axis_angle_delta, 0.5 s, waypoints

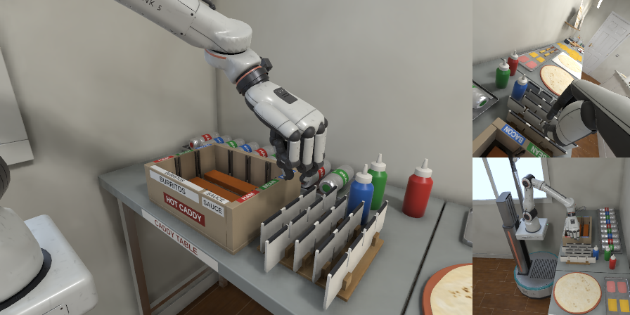R 547 -283 1031, 11 -1 -99, 11 -99 2, 2, tips 21 49 177, 22 83 178, 9 62 106, -14 57 94, -30 55 85. Base. Camera 96 -541 1263, 67 64 -36, 69 -73 -1

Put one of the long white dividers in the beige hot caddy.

position: 0.2 -3.0 -4.4; rotation: -0.04 -0.33 -0.94 12.5; thumb: 0.0 0.0 0.0; index: -0.1 0.0 0.0; middle: 0.0 0.0 0.0; ring: 0.0 0.0 0.1; little: 0.0 0.0 0.0
base: 0.0 0.0 0.0
